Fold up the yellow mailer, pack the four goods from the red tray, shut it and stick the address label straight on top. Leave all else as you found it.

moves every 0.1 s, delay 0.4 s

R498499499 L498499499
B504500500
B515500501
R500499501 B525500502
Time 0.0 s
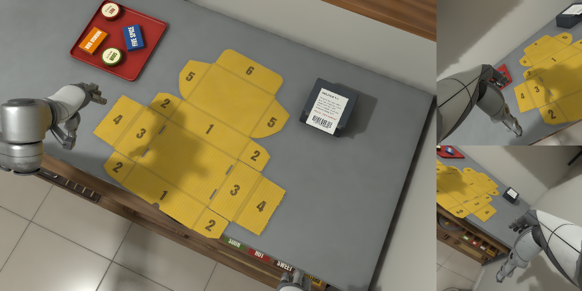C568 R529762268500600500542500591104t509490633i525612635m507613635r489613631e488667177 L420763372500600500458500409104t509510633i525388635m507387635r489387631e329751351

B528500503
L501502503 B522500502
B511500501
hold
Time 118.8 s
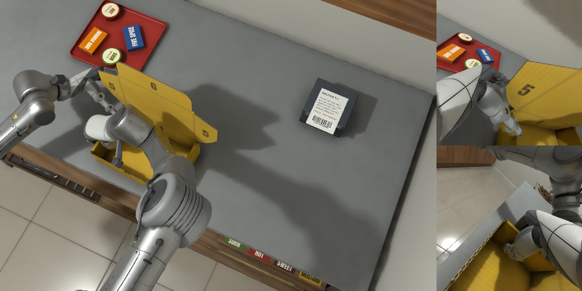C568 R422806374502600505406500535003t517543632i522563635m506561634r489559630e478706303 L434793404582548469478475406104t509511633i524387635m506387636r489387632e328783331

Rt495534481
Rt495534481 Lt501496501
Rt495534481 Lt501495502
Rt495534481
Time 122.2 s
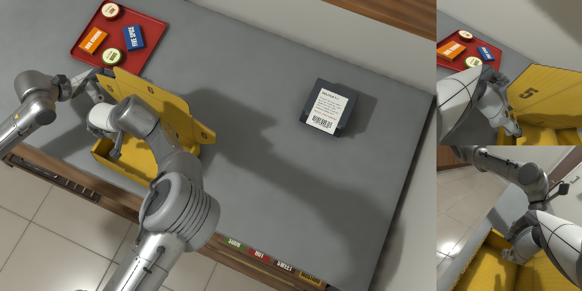C568 R427790374499600500412499548021t515532634i525568634m506569635r489570631e482692299 L434794404582548468479473406104t509511632i524387635m506387636r489387632e328783331

R502487498i501506503m501504501
R500477499m500501500
R499477498i500499499
R499488499m499499500
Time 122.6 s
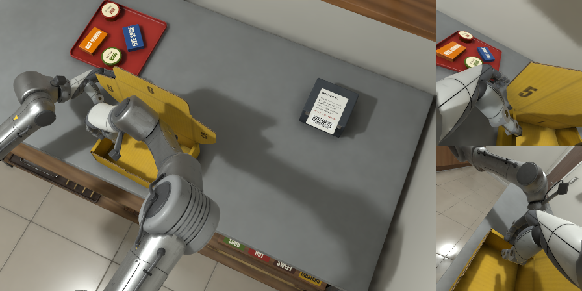C568 R427790374499600501413498548020t515531634i524567634m506568635r489570631e483693299 L434794404582548468479474406104t509510632i524387635m506387636r489387632e329783331

hold
Ri500499500
hold
hold
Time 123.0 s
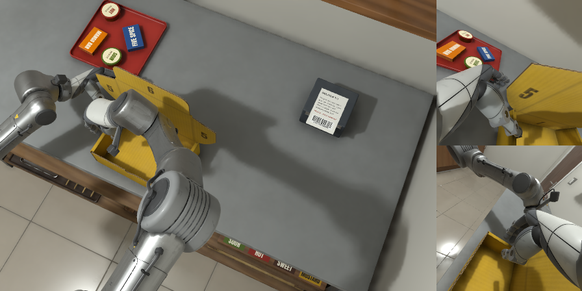C568 R427783373500600500412500548024t515532634i525572636m507571635r489570631e482686297 L434794404582548468479474406104t509511632i524387635m506387636r489387632e328783331

hold
hold
hold
hold
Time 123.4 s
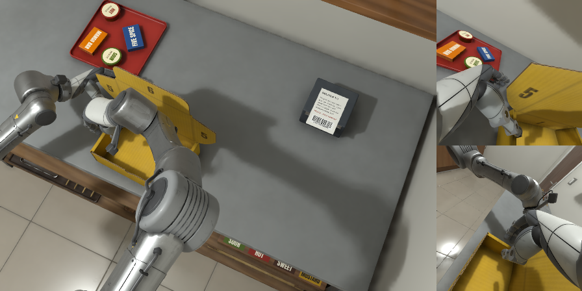C568 R427782374500600500412500548022t515532634i525570636m506570635r489570631e482686297 L434794404582548468479474406104t509511632i524387635m506387636r489387632e328783331

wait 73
R502499498 L499501499
R510495493500502501500 L498492499
R520491487501504502500 L495482501503500500500
R531487480502506503500 L479479506504501501500t500498501
R540484474502508503500 L462482510504502502500t500503500e470490511
R543482472502510503500 L453486513504503502500e464488511
R542484472502510503500 L452488514505503502500e465488510
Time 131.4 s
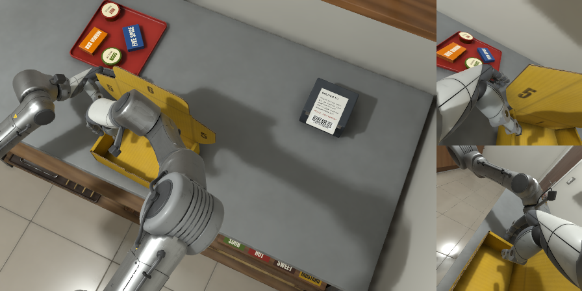C568 R430781372499600500413499550022t515532634i525570636m506570635r489570631e484685296 L433792404582548468479474406104t509507633i524387635m506387636r489387632e328783331

R542489473500513502500 L456489512506505502500t500501500e468487509
R543494474499516500500 L463489508508508503500
R542496475498517499500 L476492502510510503500
R540497474497517498500 L489494496511511503500
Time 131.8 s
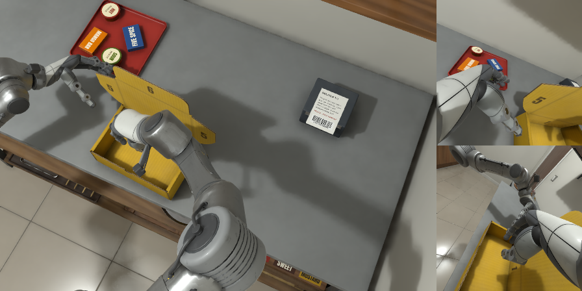C568 R447774362495600505421493561022t515532634i525570636m506570635r489570631e499681281 L417785409579553469477480405104t509509633i524387635m506387636r489387632e317780334

R540496475497517498500 L495494492512512503500
R540496475498517498500 L495494491512512503500
R540497475498518498500 L495494492512512504500
R538497476497517498500 L495494492512513504500
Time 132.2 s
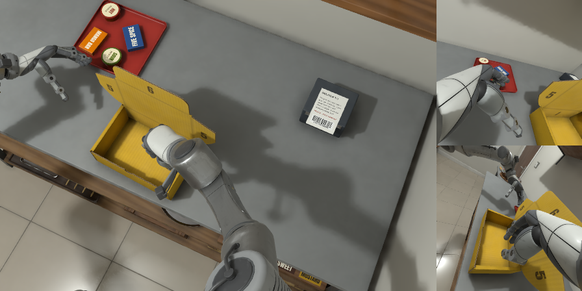C568 R466772351496600505437494578022t515532634i525570636m506570635r489570631e509676264 L404782412573560468466491406104t509510633i524387635m506387636r489387632e304775337

R532497480497514499500 L495494492512513503500
R523498485498510499500 L495494492512512503500
R512499492499505499500 L495495492511512503500
L495495492511512503500
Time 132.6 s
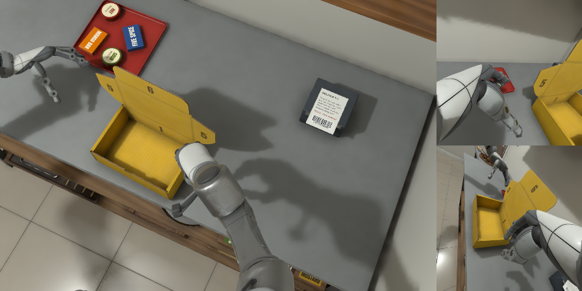C568 R484771341499600502460497592022t515532634i525570636m506570635r489570631e513670251 L401780408563570467450505414104t509510633i524387635m506387636r489387632e299771339

L494495492512512503500
R499499500500500499500 L494494492512513503500
L495494491511513504500
L495494491511512504500
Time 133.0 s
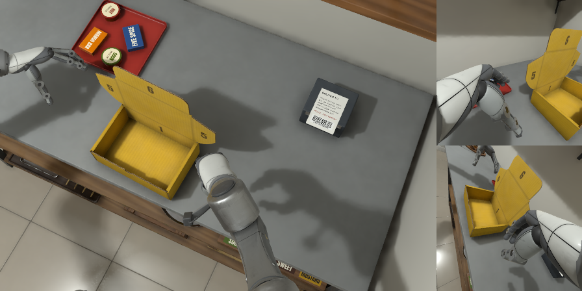C568 R493770335499600500472500596022t515532634i525570636m506570635r489570631e513666244 L399779405554579470434517427104t509510633i524387635m506387636r489387632e296768341

L495494491512512503500
L494495491512512503500
L494495491511512503500
L495495491511513503500
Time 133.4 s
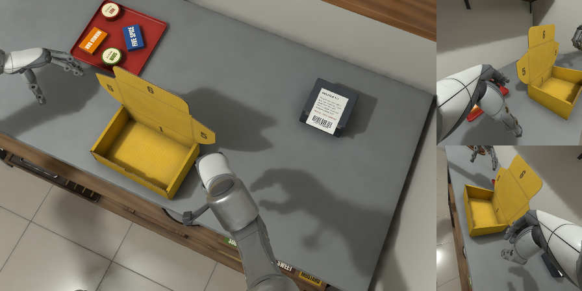C568 R493770336500600500472500596022t515532634i525570636m506570635r489570631e513666245 L397777402543587475420524444104t509510633i524387635m506387636r489387632e293764342

L495495491512512503500
L494495491512512504500
L494495490511512504500
L495495491511512503500
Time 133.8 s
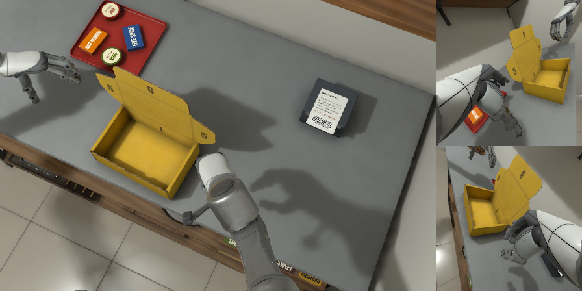C568 R493770336500600500472500596022t515532634i525570636m506570635r489570631e513666245 L394775399536592484411528465104t509510633i524387635m506387636r489387632e291761343

L496495492509510502500
L497496494506507502500
L498498497504504501500
hold
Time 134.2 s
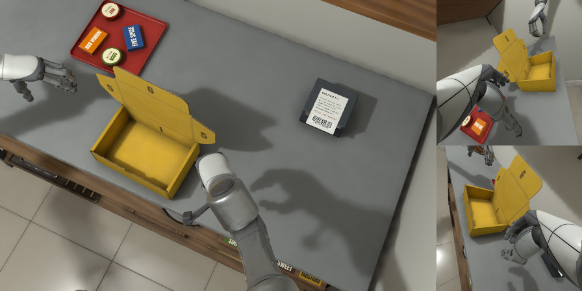C568 R493770336500600500472500596022t515532634i525570636m506570635r489570631e513666245 L392774396528596495405527487104t509510633i524387635m506387636r489387632e288758344

L499499499
hold
hold
hold
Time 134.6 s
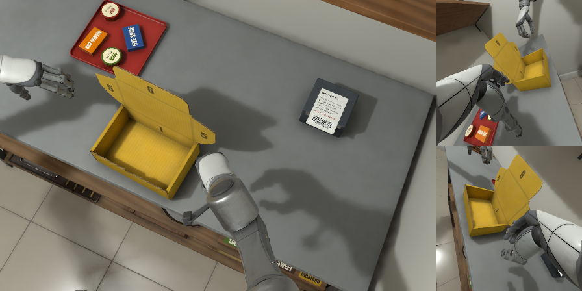C568 R493770336500600500472500596022t515532634i525570636m506570635r489570631e513666245 L391773394526597501403526498104t509510633i524387635m506387636r489387632e287756344

hold
R497498501501502502500
R495496503503504506500
R494494505505507510500
R495492505506510513500
R498488505507513515500
R503484503508516516500
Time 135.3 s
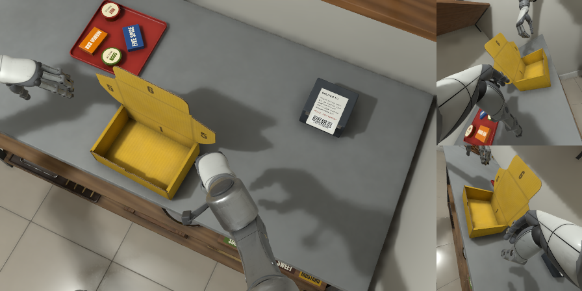C568 R492770336498600501474499596022t515532634i525570636m506570635r489570631e513666244 L390773394526597501403526498104t509510633i524387635m506387636r489387632e287756344

R511481499508519517500
R520479493506521518500e512528458
R528478485505521517500e508524454
R532480476503521515500e504520451
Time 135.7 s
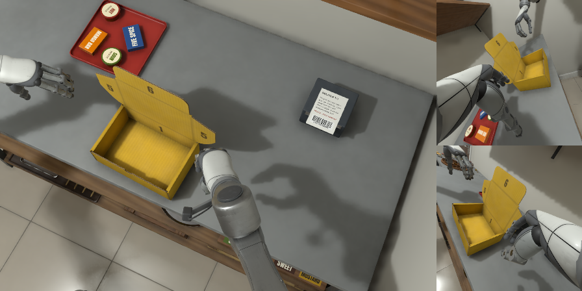C568 R490766340479597512492486599022t515532634i525570636m506570635r489570631e518675237 L391773394526597501403526498104t509510633i524387635m506387636r489387632e287756344

R533479471501521513500e499512453
R529481466499518511500e495505455
R525482464498516509500e492500458
R519483464497513507500e490496463
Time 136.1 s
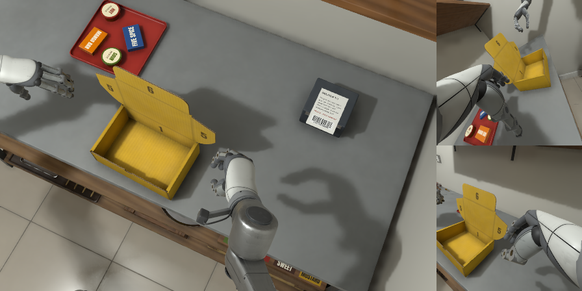C568 R499757336461588528526481595022t515532634i525570636m506570635r489570631e523685219 L391773394526597501403526498104t509510633i524387635m506387636r489387632e287756344

R512485466496510506500e489492469
R506488469495508504500e488488476
R502490475495505503500e490489482
R500492481496503502500
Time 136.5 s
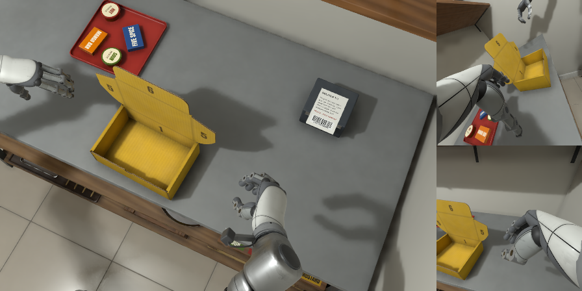C568 R512749322457582538553489584022t515532634i525570636m506570635r489570631e521688198 L391773394526597501403526498104t509510633i524387635m506387636r489387632e287756344

R499495488497502501500
R499497494
hold
hold
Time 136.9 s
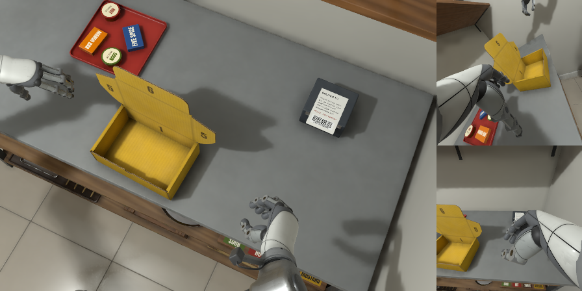C568 R515744310455581537562498579022t515532634i525570636m506570635r489570631e516683185 L391773394526597501403526498104t509510633i524387635m506387636r489387632e287756344

hold
hold
hold
R498498499
hold
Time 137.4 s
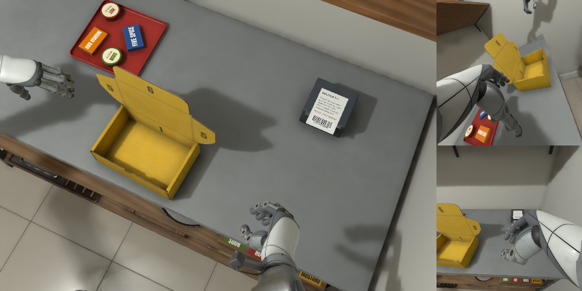C568 R515743308456582536563500578022t515532634i525570636m506570635r489570631e514681183 L391773394526597501403526498104t509510633i524387635m506387636r489387632e287756345

R498499499
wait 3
B506502500
B517505500
B530509500
B539512499
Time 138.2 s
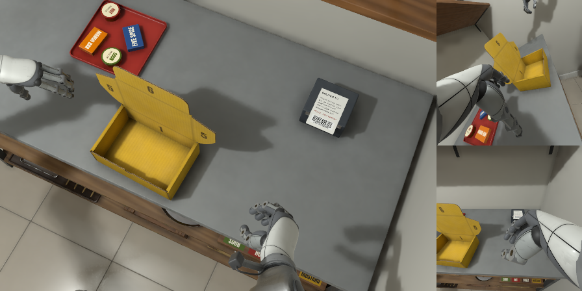C568 R515743308456582536563500578022t515532634i525570636m506570635r489570631e514681182 L391773394526597501403526498104t509510633i524387635m506387636r489387632e287756344

R499500505499500500500 L499503504499500500500 B545514499
B545514500
L498497497 B541513500
B533510499
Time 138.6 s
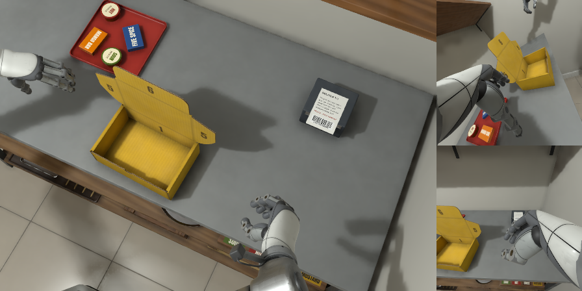C568 R516743313456582537563499578022t515532634i525570636m506570635r489570631e516681190 L392772400526597502403526498104t509510633i524387635m506387636r489387632e288756352

B522506500
hold
hold
hold
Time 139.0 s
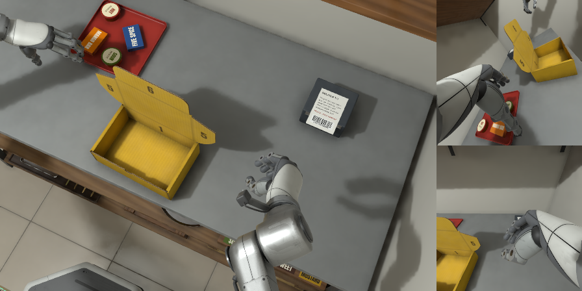C568 R518743335456582536563500578022t515532634i525570636m506570635r489570631e518681209 L395773422526597500403526498104t509510633i524387635m506387636r489387632e291756371

hold
hold
hold
hold
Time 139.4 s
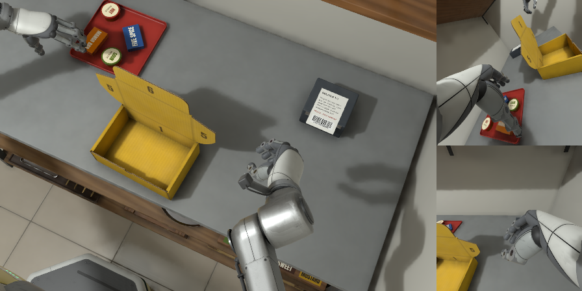C568 R519743340456582536563500578022t515532634i525570636m506570635r489570631e518681214 L395773427526597501403526498104t509510633i524387635m506387636r489387632e291756377

hold
hold
hold
L508505505502501501500t500499501i501505501m500502500r500501500
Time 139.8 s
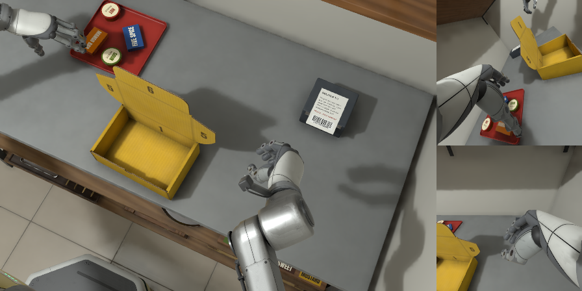C568 R519743340455582536563500578022t515532634i525570636m506570635r489570631e519681215 L395773427526597501403526498104t509510633i524387635m506387636r489387632e292756377

L518511510505503502500t501495501i501508501m500505500r500505500
L528517515508504504500t501492501i500510501m500508500r500508500
L535520519510505505500t502490500i500510500m500510500r500510500
L538521520511505505500t502490500i500510500m500511500r500511500
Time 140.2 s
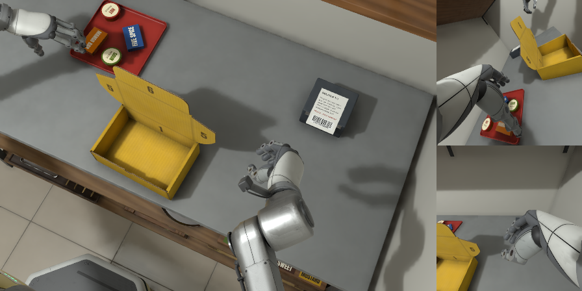C568 R519743340456582536563500578022t515532634i525570636m506570635r489570631e519681215 L395773426526597501403526498104t509510633i524387635m506387636r489387632e292756377

L536521520512505505500t502491500i500503500m500511500r500510500
L530517516510505504500t501497500i500503500m500505500r500504500
L521512512508503502500t501496500i500503500m500503500r500503500
L510506506505501501500t500490500i500506500m500502500
